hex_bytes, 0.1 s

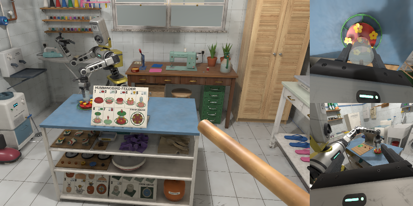R -882 434 2415, 72 7 -69, -69 -6 -72, 110. L -588 763 1836, 0 100 0, 23 0 97, 56. Base. Camera 880, 0 42 91, 100 0 0

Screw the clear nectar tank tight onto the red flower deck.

8008008008008008000008098088017FD803AA693B800800800
